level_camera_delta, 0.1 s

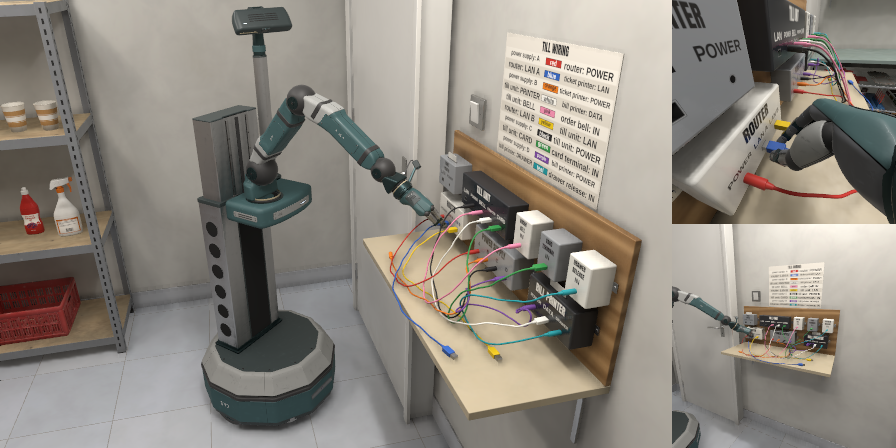R 294 696 1521, 66 73 14, 19 1 -98, 3, tips 15 35 125, 16 60 125, 7 45 63. Base. Camera 1664, -1 41 91, 100 3 0

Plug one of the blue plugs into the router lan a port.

R504500502501501498497t506533485i506469484m500500500 B500500500
